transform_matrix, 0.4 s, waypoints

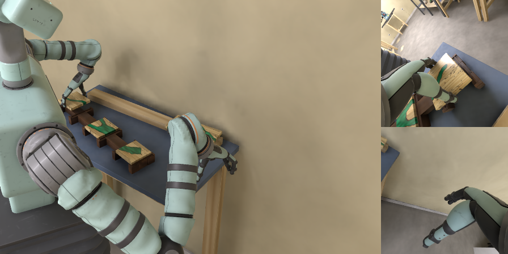R 423 -197 255, 0 0 -100, 100 0 0, 81, tips 13 -10 103, 18 89 104, 3 90 105. L 255 596 68, 16 8 -98, 92 35 18, 81, tips 12 -17 107, 18 -114 87, 3 -114 89. Base. Camera -72 -993 1081, 38 72 -59, 90 -44 4
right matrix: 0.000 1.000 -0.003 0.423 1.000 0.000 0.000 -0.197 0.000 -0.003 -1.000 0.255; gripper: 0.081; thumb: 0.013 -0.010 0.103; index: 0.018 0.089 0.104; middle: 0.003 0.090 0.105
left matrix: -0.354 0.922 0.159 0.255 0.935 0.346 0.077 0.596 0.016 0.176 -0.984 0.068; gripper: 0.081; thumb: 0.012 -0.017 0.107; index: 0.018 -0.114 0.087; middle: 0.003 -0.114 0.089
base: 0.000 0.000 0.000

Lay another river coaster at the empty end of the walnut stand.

right matrix: 0.000 1.000 -0.004 0.423 1.000 0.000 0.000 -0.197 0.000 -0.004 -1.000 0.254
left matrix: -0.305 0.939 0.158 0.253 0.952 0.298 0.068 0.595 0.017 0.172 -0.985 0.055; gripper: 0.070; thumb: 0.013 -0.028 0.107; index: 0.018 -0.111 0.089; middle: 0.003 -0.111 0.090
